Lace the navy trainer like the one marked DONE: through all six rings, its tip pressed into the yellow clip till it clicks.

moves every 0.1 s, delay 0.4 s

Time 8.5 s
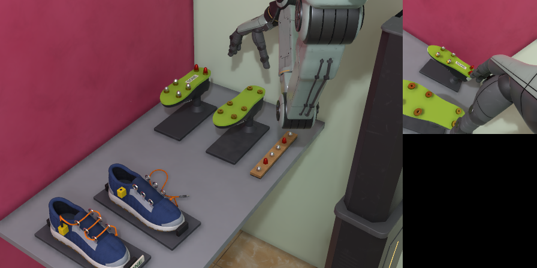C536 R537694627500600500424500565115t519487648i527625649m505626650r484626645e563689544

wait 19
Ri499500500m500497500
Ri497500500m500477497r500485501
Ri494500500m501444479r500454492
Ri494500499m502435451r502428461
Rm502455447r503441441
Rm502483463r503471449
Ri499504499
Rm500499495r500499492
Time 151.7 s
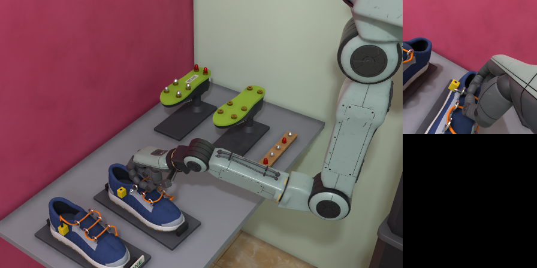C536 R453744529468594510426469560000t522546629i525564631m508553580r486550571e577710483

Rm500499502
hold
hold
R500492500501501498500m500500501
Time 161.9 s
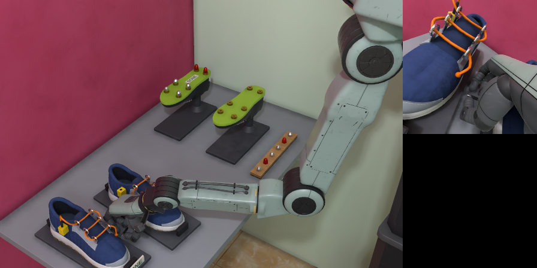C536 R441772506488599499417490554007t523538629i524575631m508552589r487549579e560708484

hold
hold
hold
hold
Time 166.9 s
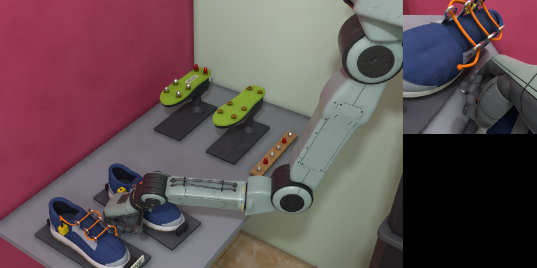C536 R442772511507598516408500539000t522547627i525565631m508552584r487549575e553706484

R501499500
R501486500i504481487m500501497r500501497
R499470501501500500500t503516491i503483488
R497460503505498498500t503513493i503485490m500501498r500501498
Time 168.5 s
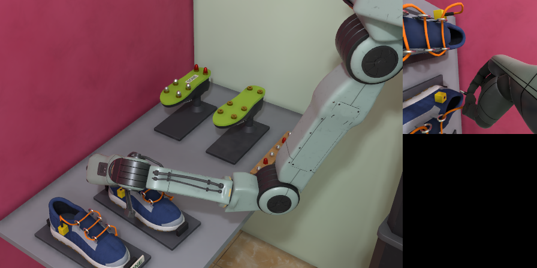C536 R437729524516563576402499521000t522546628i525565631m508554576r486552567e543703480

R501520502
R500514501501499500500
R501506500t503517490
Rt502513493i503485489m500501499r500501499
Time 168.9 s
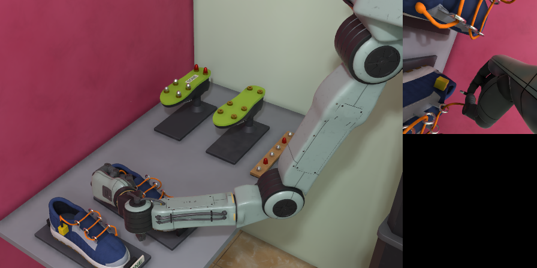C536 R440734528516522596401500517000t522546628i525565631m508554576r486552567e545704478

Rt502509496i502489492
Rt502507497i502490493
hold
Rt501510495i502491495m500500501
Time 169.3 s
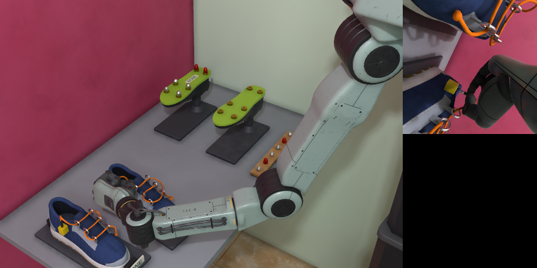C536 R440739529515519597401500516000t522546628i525565631m508554576r486552567e544703477

hold
R500502501499500501500
R499505501
R499507501499501501500
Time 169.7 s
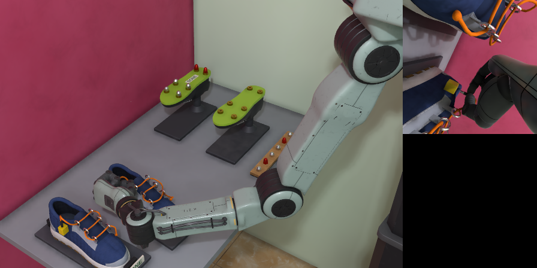C536 R440739529515519597401500515000t523546629i526564631m508555575r486553566e544703477

R499507500
R500504500500500500500
Rt501511495i501489494r500499501
Rt502513493i502487492
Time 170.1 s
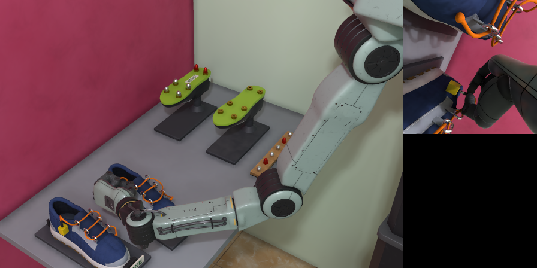C536 R439740529515520597401499516000t523546629i526565631m508555576r486553566e544703478

hold
R500501500t502514493
R500503500t502516491i503485490
R501506501t503518490i503483489
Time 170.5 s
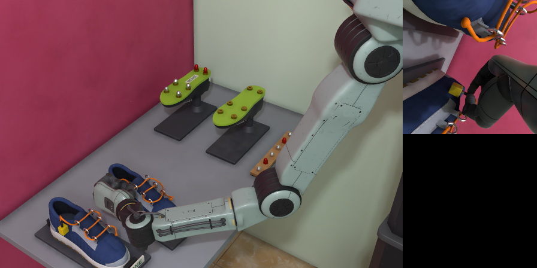C536 R439741529516521597401499516000t522546629i525565631m508555576r486552567e543703477

R501507501t503519488i504481487
R500508501t504520487i505480486
hold
hold
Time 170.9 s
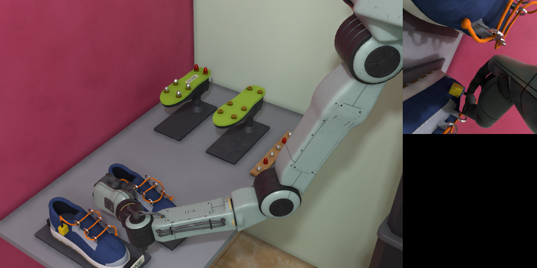C536 R439742529515521597401499516000t522547629i525565631m508555576r486552567e543703477

hold
hold
R500501501
R500499501
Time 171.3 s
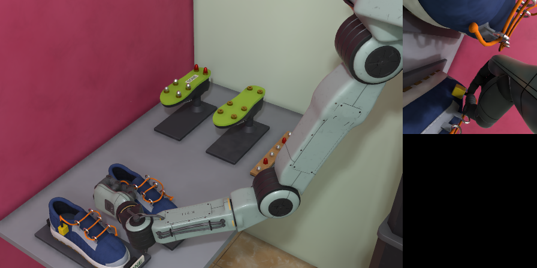C536 R439743529515521597401499516000t522547629i525565631m508555576r486552567e542703477

hold
hold
Rt504520488
Rt503514491i503486490m500499503r500499503
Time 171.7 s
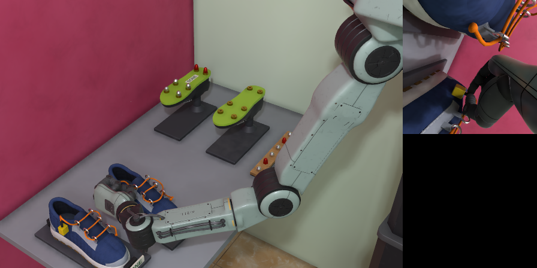C536 R439743529515521597401499516000t522547629i525565631m508555576r486552567e542703477

Rt501502497i500499496m500499504r500499506
Rt500493500i499508499m500499511r500496509
Rt500492501i498509500m500499507r500497508
Rt500491501i499509501m500500504r500499506
Ri499503501m500500503
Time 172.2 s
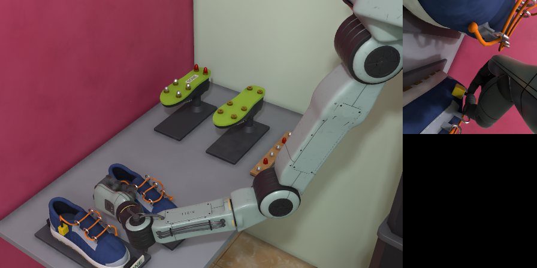C536 R439743529516521597401499516000t522546629i525565631m508554577r487551569e543703477

Rt500496500
Rt500497501i500499500r500500501
Rm500500502
Rm500500502
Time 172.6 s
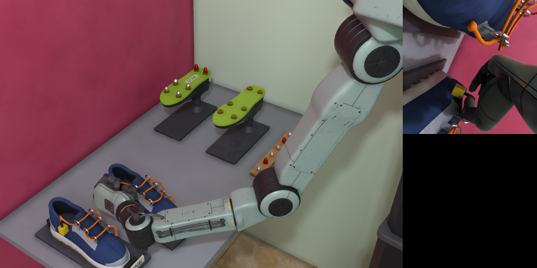C536 R439743529516521597401499516006t522539628i524574631m508553585r487548579e543703477

Rt500498501
hold
Rt500499501
R501500499t500496501i500502500
R500498493t499492501i499506500
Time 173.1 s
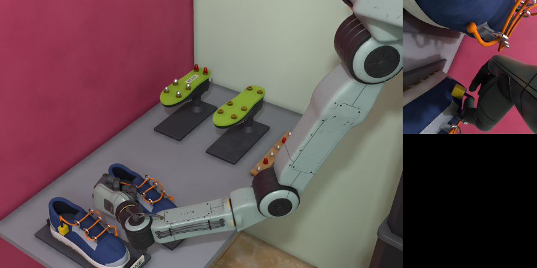C536 R439743529516521597401499516006t523538629i524574631m508552589r487548580e542703477

R499494486t500487501i499509500
R497488481497499500500t500488500i499510500
R496482479494500501500t500491500i499511500
R497475480490500502500t498493506i498511506
R497468481487500502500t496493509i498506507
R497464482485500502500t496495508i498505507
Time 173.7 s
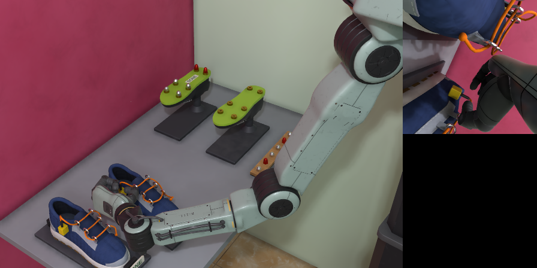C536 R439741524515521596401499516020t522528630i523581631m508553589r487548580e542703476

R497464483484500502500t499498504i499503504
R497465483485501502500t500499501
R497467484486501502500t501500500
R498480490491500502500
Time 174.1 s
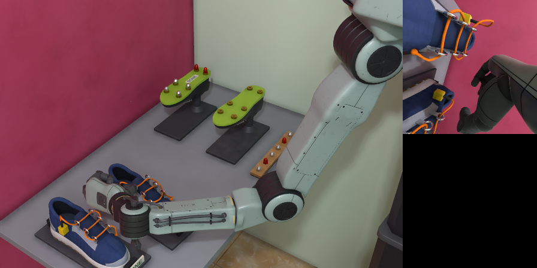C536 R437730515514538592401499516036t520518637i521593637m508553589r487548580e544703475

hold
R500500501
hold
hold
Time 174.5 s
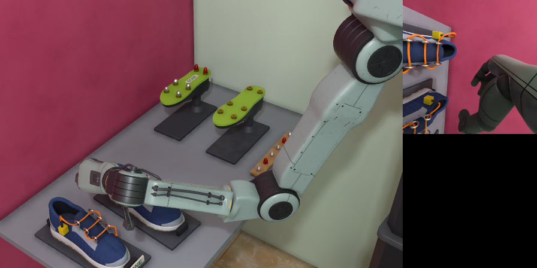C536 R436716507512558581401499515039t519517639i520596640m508553589r487548580e541702474

hold
hold
hold
hold
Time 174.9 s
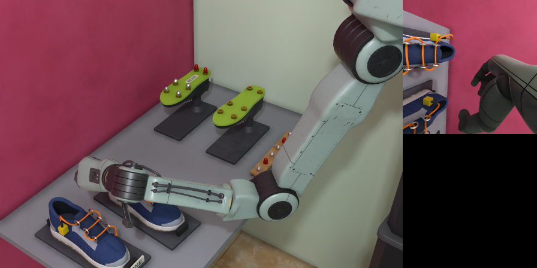C536 R436716507512558580401499516039t520517639i520596640m508553589r487548580e541702474

hold
hold
hold
hold
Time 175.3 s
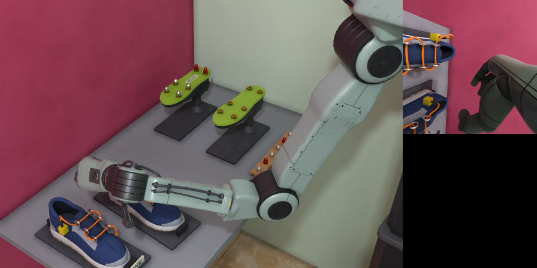C536 R436716507512558580401499516039t520517639i520596640m508553589r487548580e541702474

hold
hold
hold
hold
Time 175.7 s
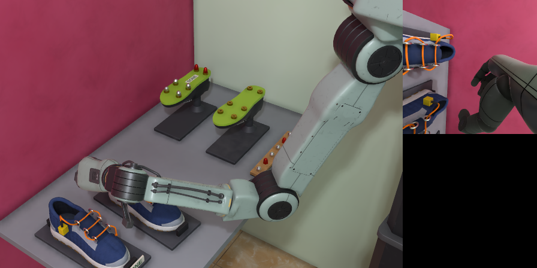C536 R436716507512558580401499516039t520517639i520596640m508553589r487548580e541702474

done
